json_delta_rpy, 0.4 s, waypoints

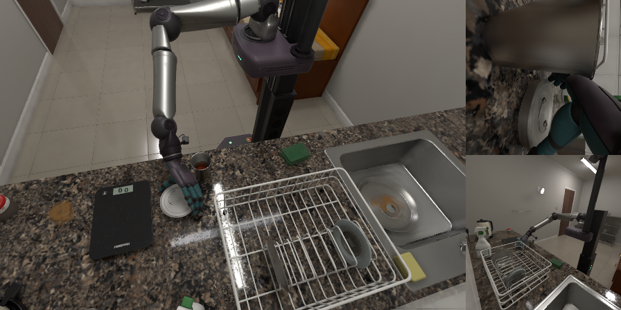R 462 519 15, 43 51 -75, -74 67 3, 96, tips 15 -27 114, 21 120 115, 4 121 116, -13 121 113, -28 116 94. Camera 405 824 679, -19 -55 -82, -97 25 6

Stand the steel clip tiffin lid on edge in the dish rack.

{"arm": {"position": {"x": 0.6, "y": -0.7, "z": -4.5}, "rotation": {"roll": 0.0, "pitch": 0.1, "yaw": 0.1}, "thumb": {"thumb_x": 0.0, "thumb_y": 1.0, "thumb_z": 0.0}, "index": {"index_x": 0.0, "index_y": -0.1, "index_z": 0.0}, "middle": {"middle_x": 0.1, "middle_y": 0.0, "middle_z": -0.1}, "ring": {"ring_x": 0.0, "ring_y": -2.0, "ring_z": 1.0}, "little": {"little_x": -1.0, "little_y": 0.0, "little_z": 0.0}}}
